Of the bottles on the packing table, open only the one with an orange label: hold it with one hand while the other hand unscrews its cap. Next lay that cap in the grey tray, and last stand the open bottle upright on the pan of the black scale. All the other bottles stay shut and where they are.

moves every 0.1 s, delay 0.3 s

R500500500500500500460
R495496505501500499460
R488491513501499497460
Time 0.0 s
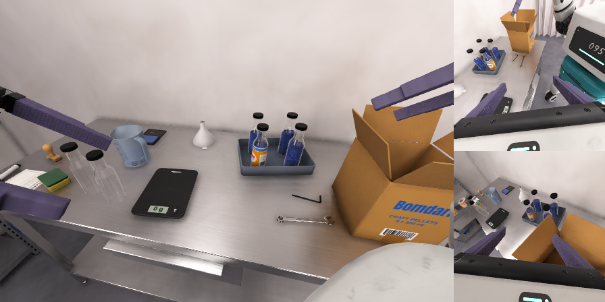C535 R585536339447568550584536541128e549471294 L453539297577562512519495402128e382540230

R477488525502499495500
R467488536504499493467
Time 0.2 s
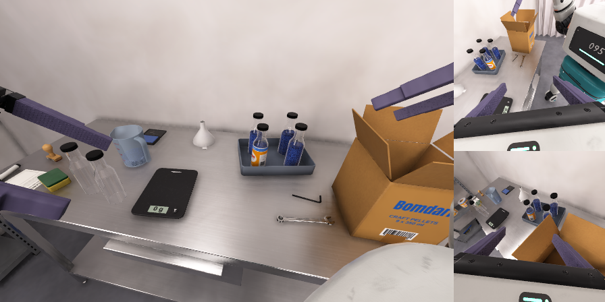C535 R585536339447568550584536541128e549471294 L453539297577562512519495402128e382540230

R460497541505498491500
R457510541505498491500
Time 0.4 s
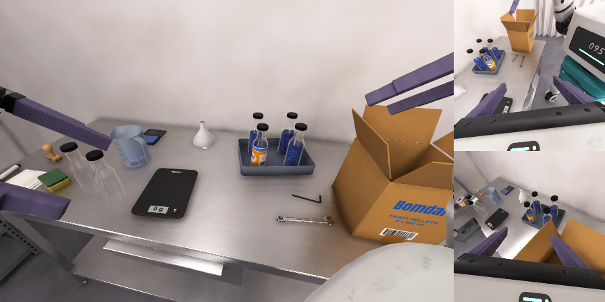C534 R582533343448569551585533542107e546471294 L453539297577562512519495402128e382540230

R458522538504499491500
R460531535504499492500
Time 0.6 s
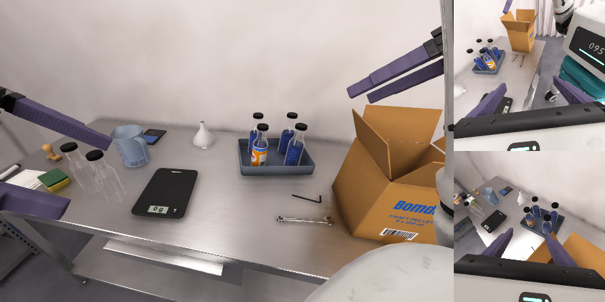C535 R576531349451570552586528543088e537473295 L453539297577562512519495402128e382540230

R461536533504498492500
R461538532503498492500
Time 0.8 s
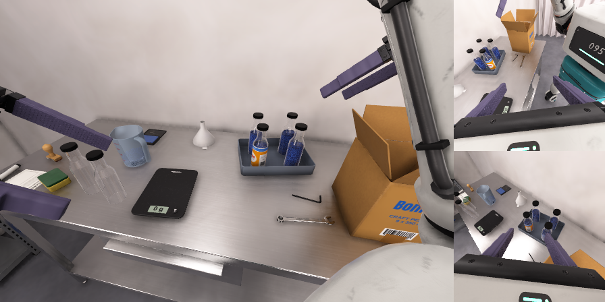C534 R567533359455572553587520546085e527477296 L453539297577562512519495402128e383540230

R464537530503499493500
R470535528503499494500e478524502
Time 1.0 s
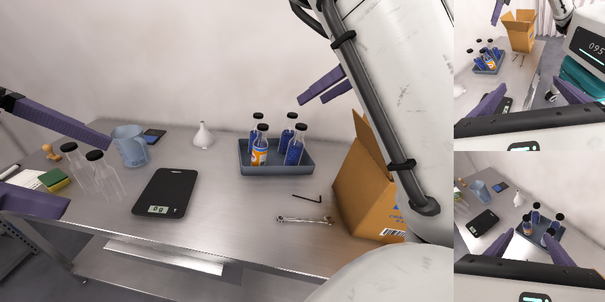C535 R556542368461574555587511547085e518482297 L453539297577562512519495402128e383540230

R478529523
R487520517501500499500
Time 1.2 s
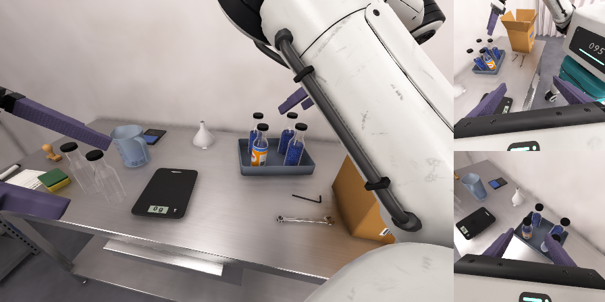C535 R547550376464575555587505549085e510489298 L453539297577562512519495402128e383540230

R494512510
hold
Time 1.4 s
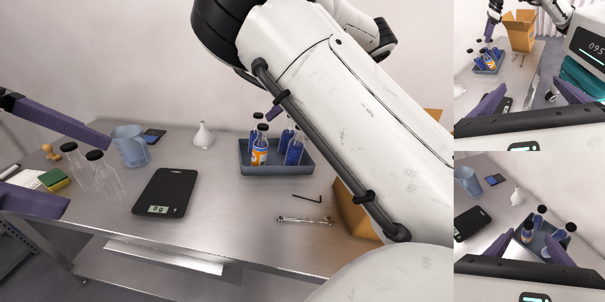C535 R541558382467576556587501550085e505495299 L453539297577562512519495402128e383539230

hold
hold
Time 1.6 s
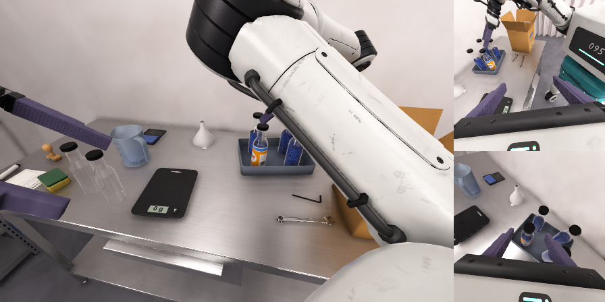C535 R539561384467576556587501550085e503498300 L453539297577562512519495402128e383539230

hold
R496509507500500500481
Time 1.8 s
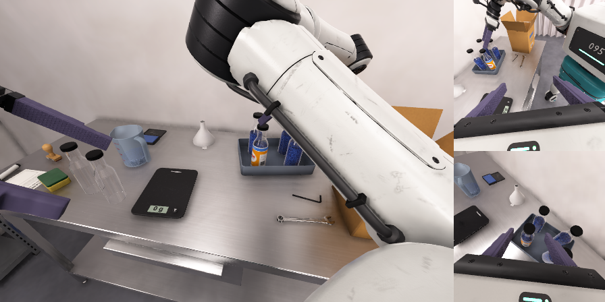C535 R538562385467576557587500550085e503498301 L453539297577562512519495402128e383539230

R492518513
R490524517
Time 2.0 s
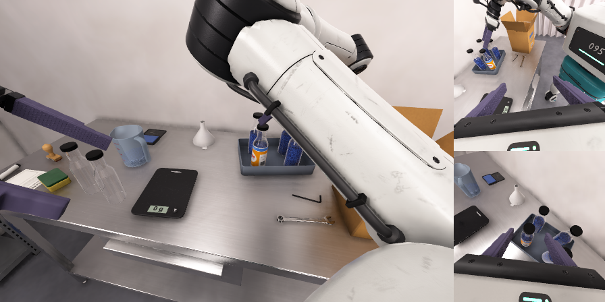C535 R539562385467576557587500549085e503498301 L453539297577562512519495402128e382539230

R489524518
R490520515
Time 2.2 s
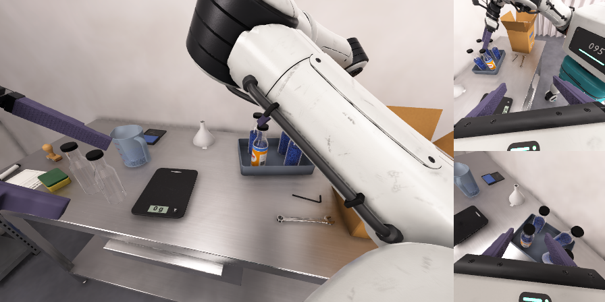C534 R537565387467576557587500549085e503499302 L453539297577562512519495402128e382539230

R493515511
R497508505
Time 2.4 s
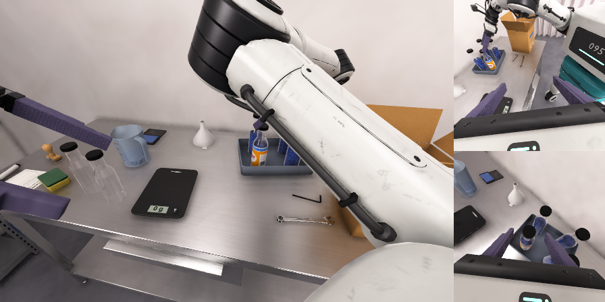C535 R535570391467576556587501550079e502503304 L453539297577562512519495402128e383539230

R499502501
hold
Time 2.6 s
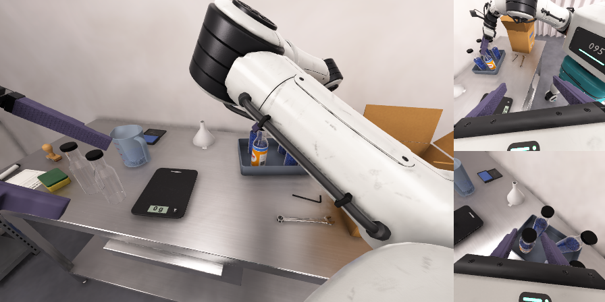C535 R534574394467576556587500550066e502506306 L453539297577562512519495402128e383539230

hold
R500500500500500500460 L500500500500500500472
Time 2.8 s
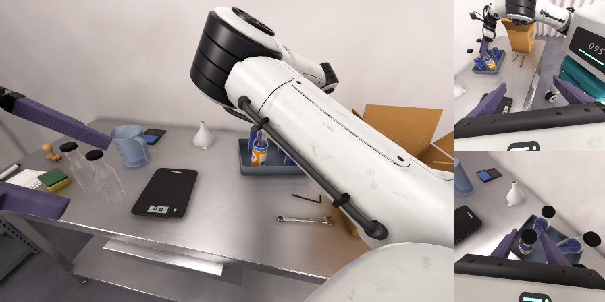C535 R533576395467576557587500550066e502507306 L453539297577562512519495402128e383539230

R500500500500500500460
R500500500500500500460
R500500500500500500460
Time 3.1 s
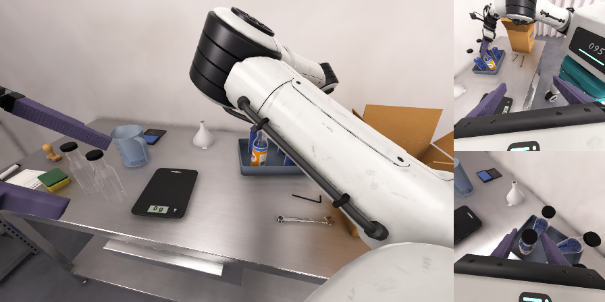C535 R533576395467576557587500549066e502507306 L453539297577562512519495402128e383539230

R500500500500500500490
R500500500500500500490
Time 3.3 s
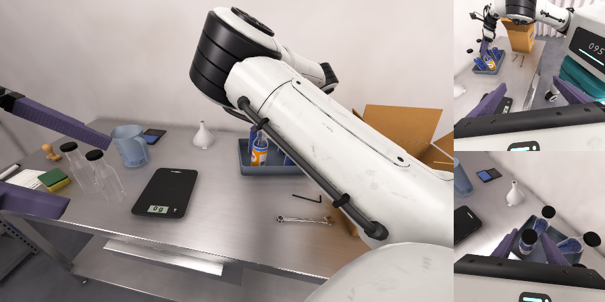C535 R533576395467576557587500549056e502507306 L453539297577562512519495402127e382539230

R500500500500500500490e501496499
R501500500e508485498
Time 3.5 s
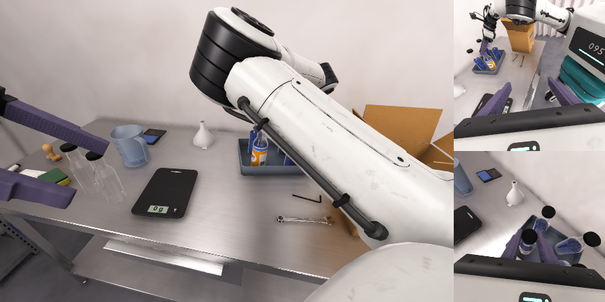C535 R533576395467576557587500549040e502507306 L453539297577562512519495402100e382539230

Re514476497
Re517473496
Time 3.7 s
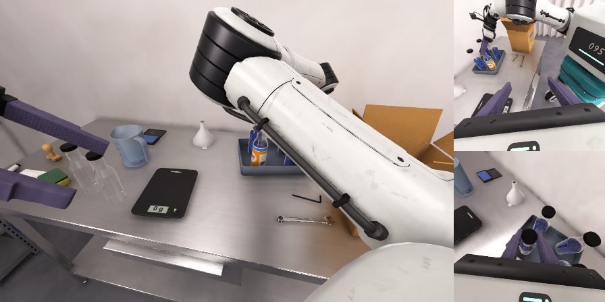C535 R533576395467576557587500549040e502507306 L453539297577562512519495402100e382539230

Re520472495
Re522474495
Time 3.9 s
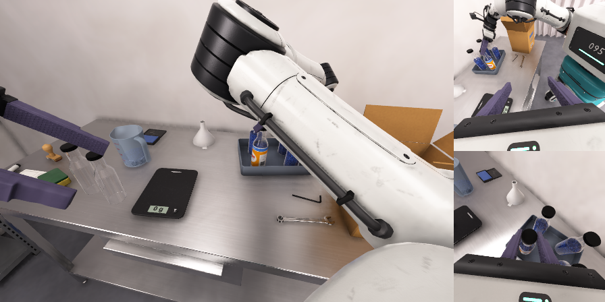C535 R533576395467576557587500549040e503504306 L453539297577562512519495402100e383540230

R500495500e518478494 L502502505500499500500
R500485500e509485492 L506507516500496501500
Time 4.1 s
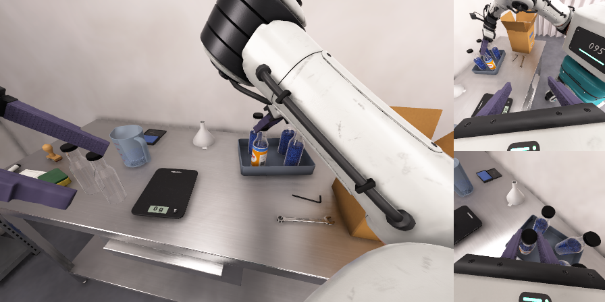C534 R533576395467576557587501549040e507498305 L453539297577562512519495402100e382540230

R499472500e502488489 L512515530500491502500
R498461499501499500500e500487485 L517521543500487502500
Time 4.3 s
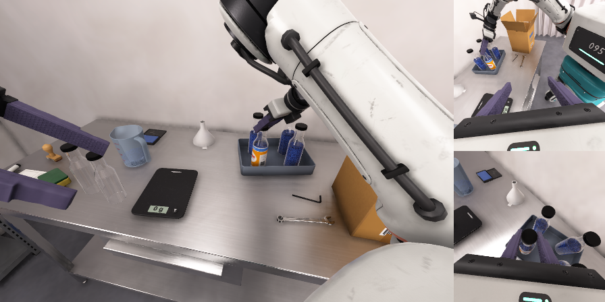C534 R533576395467576557587500549040e512492304 L453539297577562512519495402100e382540230

R488458495501495500500e498487482 L521525551500485502500
R470465486500488500500e496488480 L524526555501482502500
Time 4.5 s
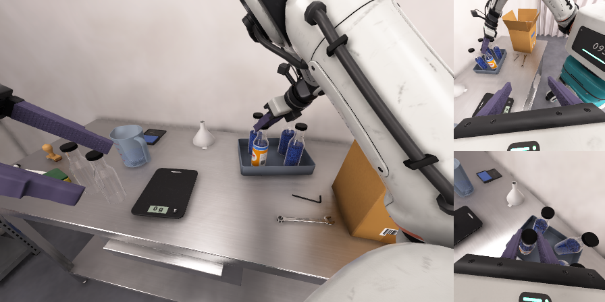C535 R533573395468576557587500549040e514489302 L455540300577563514522495403100e383540231

R455476479500483500500e498487479 L526525556502480502500
R446488475500480500500e496491481 L528524555502478501500
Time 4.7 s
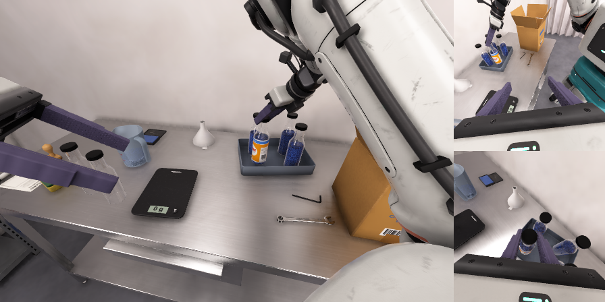C535 R533565395467576557587500550040e514486299 L458545310574564521531495405100e386540235

R446496474500479500500e494497486 L530522555503476501500
R452499477500481501500 L532520554503475500500
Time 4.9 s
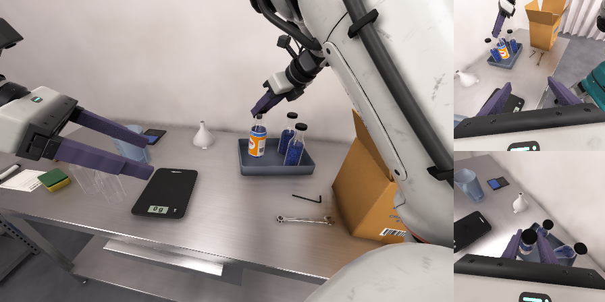C535 R526557392463576554582500557040e513484295 L464551322570565530543496410100e389541240

R462499482500485501500 L533520552504475499500
R473499487500489500500e501496497 L534521551505477498500
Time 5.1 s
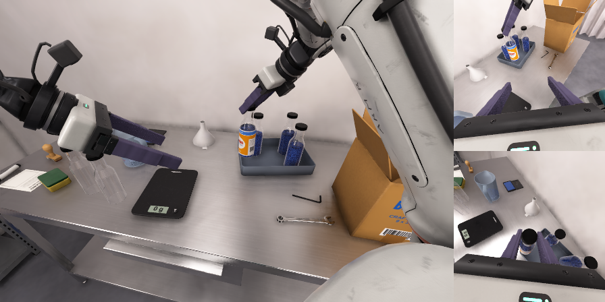C534 R514554387456576548573499569040e512482290 L470556334563566541557497418100e394540245

R484499492499493500500e504496499 L532523549505482498500
R494499497 L529528547503489499500
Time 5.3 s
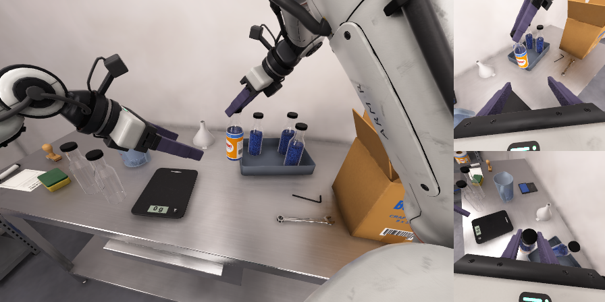C535 R503554382449576541562499578040e510481288 L478561345554565553571498429100e400539251

R499500499 L524530542502494499500
L517527534
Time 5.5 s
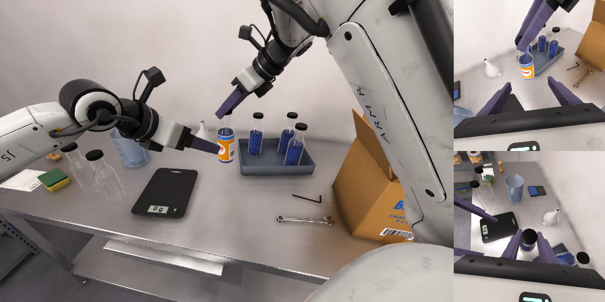C535 R497554379446576536555499584040e510481287 L485566357545563564582499443100e408538257

L512521525
L509515518501499500500
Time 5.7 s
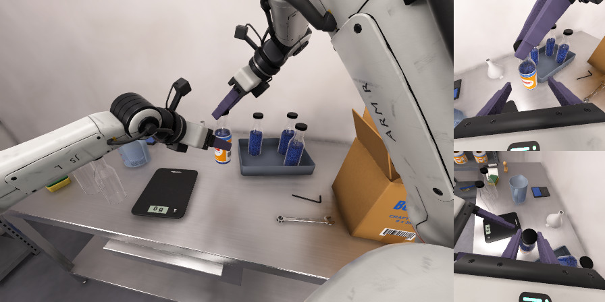C535 R495554378445576534553500585040e510481287 L492572367540561568587500450100e418540263

L506509512
L502504505
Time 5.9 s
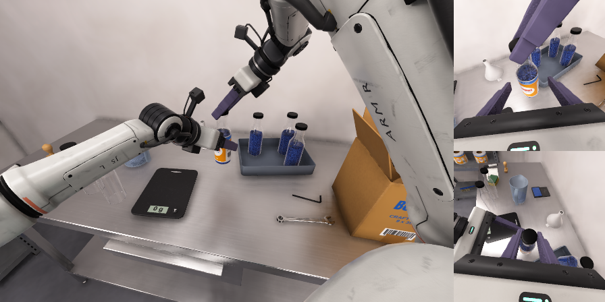C535 R495554378445576534553500585040e510481286 L496578374539561569587499452100e428543266

hold
hold
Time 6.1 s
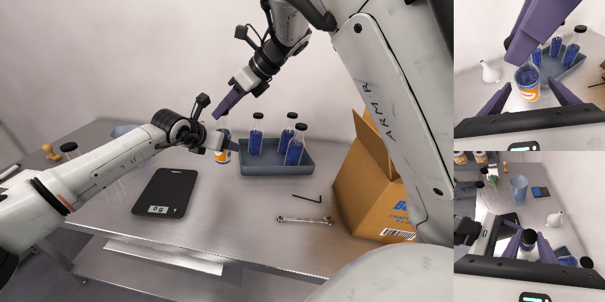C535 R495554378445576534553500585040e510481286 L499582379539560570588500452100e434545267

L500500500
L500500500500500500460
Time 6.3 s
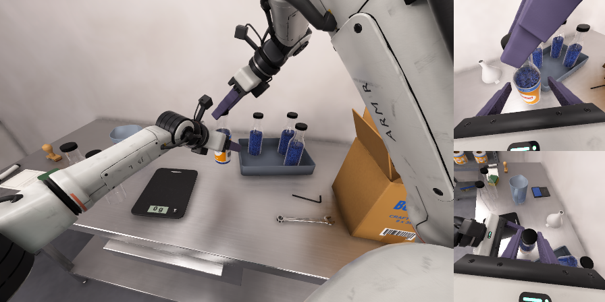C535 R495554378445576534553500585040e510481286 L499583380538560570588500452100e436545268

L500500500500500500460
L500500500500500500460
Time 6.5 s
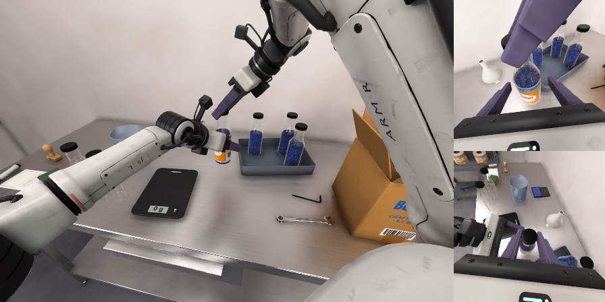C535 R495554378445576534553500585040e510481286 L499583380538560570588500452100e435545268

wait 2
L500500500500500500460
L500500500500500500460
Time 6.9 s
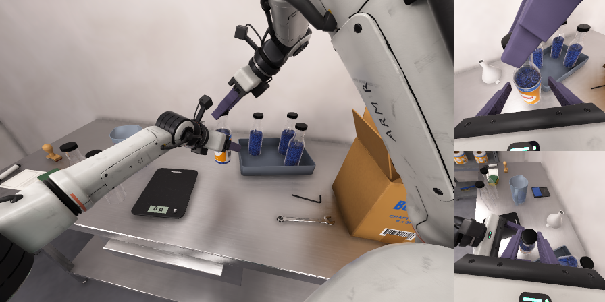C535 R495554378445576534553500585040e510481287 L499583380538560570588500452100e436546268

L500500500500500500460
L500499499500500500490
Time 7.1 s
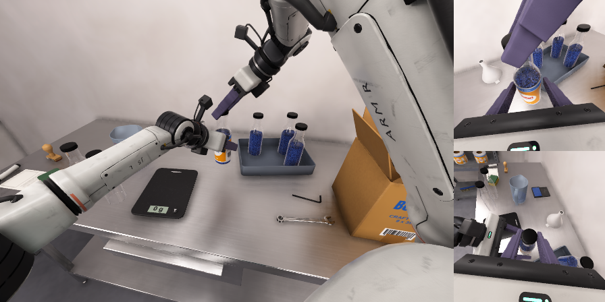C535 R495554378445576534553500585040e510481286 L499583380538560570588500452064e436546268

L500499499500500500490
L500499500500500500490
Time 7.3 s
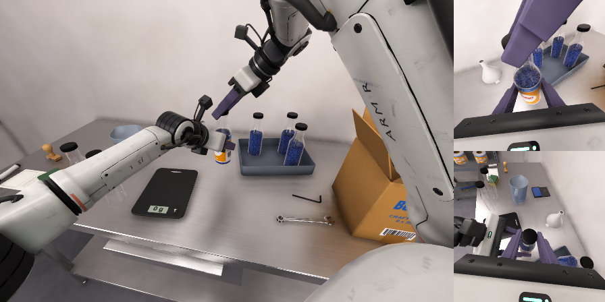C535 R495554378445576534553500585040e510481287 L499583380538560570588500452058e436546268

hold
hold
hold
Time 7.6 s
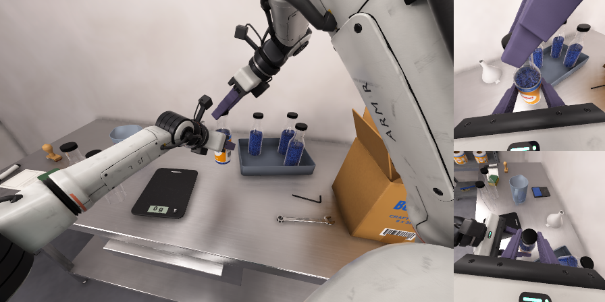C535 R495554378445576534553500585040e510481286 L499583380538560570588500452058e435545268

hold
hold
R500500500501500500520
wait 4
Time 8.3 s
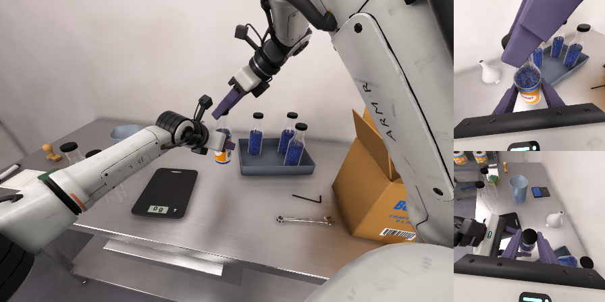C535 R495554378445576534553500585040e510481286 L499583380538560570588500452058e436545268

hold
R500500500496504501500
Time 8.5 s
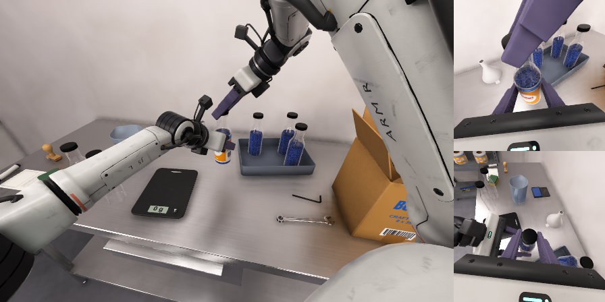C535 R495554378445576534553500585040e510481286 L499583380538560570588500452058e436546268

R501500499489513503500e501500501
R501500499481523504500e502498500
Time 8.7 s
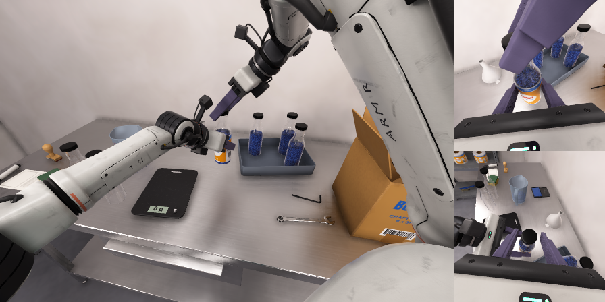C535 R495554378445576535553500585060e510481286 L499583380538560570588500452058e436545268

R501500499475532505500e501499500
R501499499472539506500e499502501
